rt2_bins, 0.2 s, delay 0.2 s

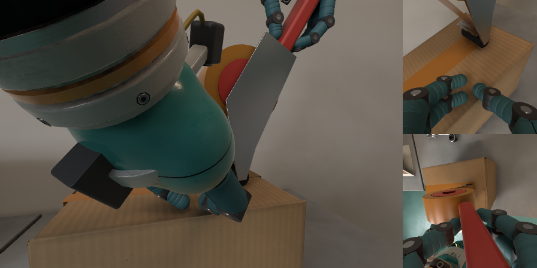R 395 -297 406, 9 37 -92, -26 -89 -38, 15, tips 0 -17 145, 12 15 146, -12 16 147. L 356 -126 212, 57 -51 -64, -79 -55 -27, 6, tips 0 13 145, 12 -12 147, -12 -10 145. Base. Camera 188 -43 289, 88 -47 -9, -47 -88 0

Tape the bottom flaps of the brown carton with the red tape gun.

0 123 108 127 138 125 128 254 128 128 128 128 128 128 128 128 128 128 128 128 128 128 128 233 128 128 128 128 128 128 128 128 128 128 128 128
